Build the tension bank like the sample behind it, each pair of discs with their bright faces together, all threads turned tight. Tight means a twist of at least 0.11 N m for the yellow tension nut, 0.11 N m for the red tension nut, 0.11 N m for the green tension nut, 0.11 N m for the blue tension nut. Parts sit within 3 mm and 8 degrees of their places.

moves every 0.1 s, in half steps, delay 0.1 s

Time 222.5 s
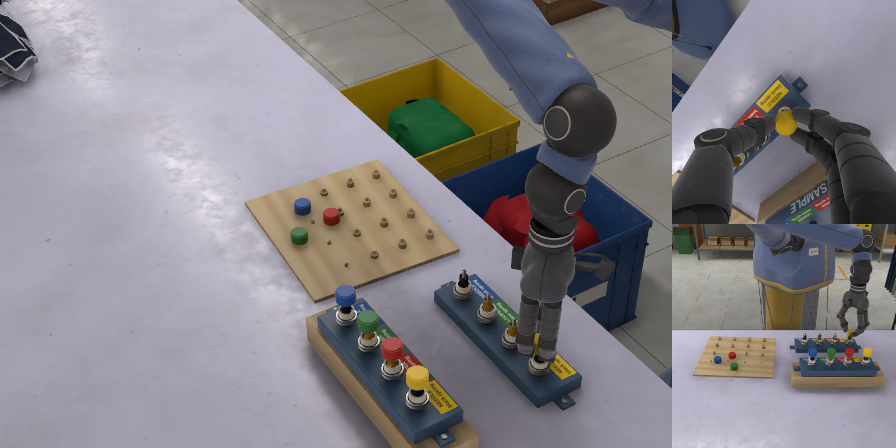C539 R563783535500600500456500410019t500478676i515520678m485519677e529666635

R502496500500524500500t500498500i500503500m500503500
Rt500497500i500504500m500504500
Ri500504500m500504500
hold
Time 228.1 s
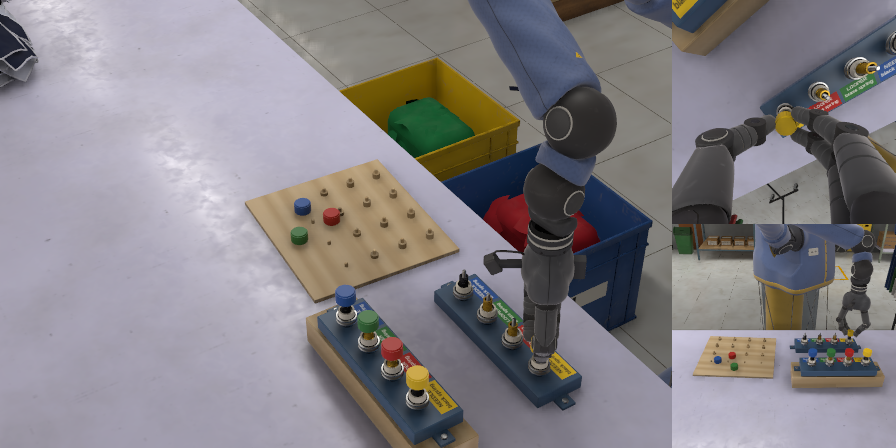C539 R562783534500600500538500592018t500479677i515519678m485520677e535656634

R502496502500600500500
R502496502500600500500
R502496502502598500500e488522500
R502496502502598500500
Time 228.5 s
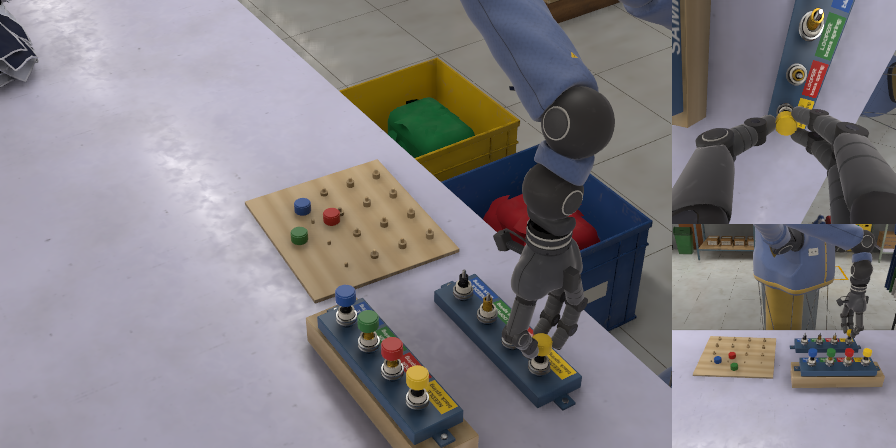C539 R562783534500600500585500552018t500479677i515519678m485520677e533660634

R502496502500600500500
R502496502500600500500e487524504
R502496502500600500500
R502496502502598500500e488524500
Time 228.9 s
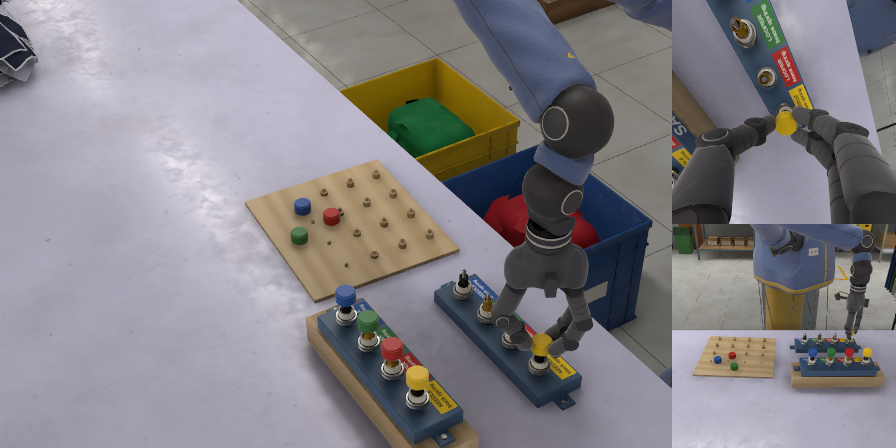C539 R562783535500600500598500482018t500479676i515519678m485520678e530664635

R504496501502598500500
R504496501500600500500
R504496501500600500500e491518504
R504496501500598500500
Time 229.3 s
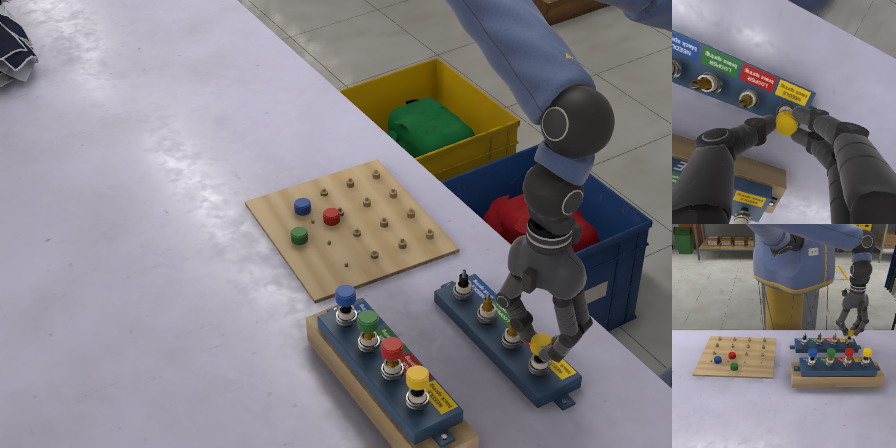C539 R562783535500600500562500422018t500479677i515519678m485520677e529667635

R502496500500596500500e492520500
R504496501500594500500e500498500
R502496500500592500500
R502496498500594500500
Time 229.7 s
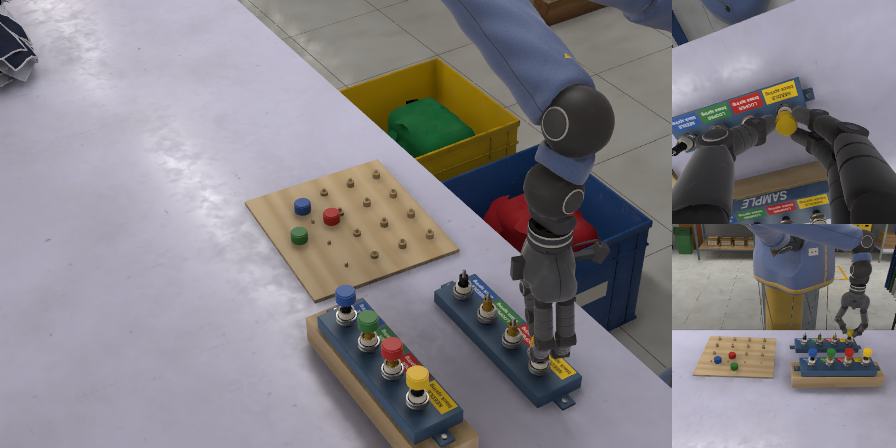C539 R562783535500600500499500400018t500479677i515519678m485520677e529667635

R502496498500592500500t500507498i500493498m500495499
R502496500500572500500t500502500i500499500m500499500e511482496
R502496500500546500500t500499500i500502500m500502500
R502496500500522500500t500498499i500503500m500503500
